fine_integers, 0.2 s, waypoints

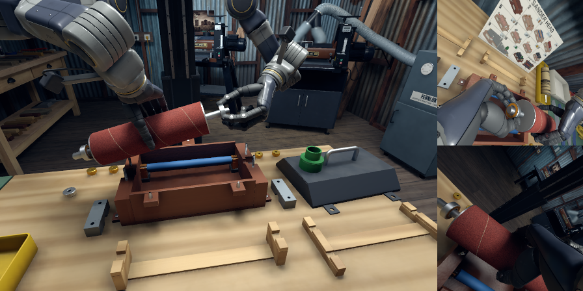R 456 -89 169, 1 24 -97, -100 -3 -2, 66, tips 16 9 125, 22 90 127, 5 89 126, -11 90 122, -28 99 105. L 456 80 214, -2 -97 -24, -82 -12 55, 26, tips 16 -25 124, 24 -66 125, 6 -66 125, -10 -43 56, -22 -42 51. Base. Camera 936 -27 397, -86 16 -48, 19 98 0
45616,-8873,16880,-21166,20568,2399,6569,1620,909,12468,2155,9012,12654,467,8945,12561,-1138,8986,12157,-2785,9933,10498,45644,7987,21375,16467,-8789,6658,2614,1592,-2511,12438,2413,-6641,12509,576,-6608,12493,-1049,-4300,5620,-2185,-4214,5110,0,0,0

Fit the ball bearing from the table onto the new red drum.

45545,-8717,17270,-21209,20579,2489,5047,1419,5907,10876,2051,6873,12602,513,6884,12160,-1146,8081,12126,-2788,9951,10486,45613,7768,21412,17106,-7031,5332,1091,1348,-5624,11315,2175,-4986,12004,574,-5279,11984,-1070,-4318,5604,-2138,-4218,5097,-2,1,0
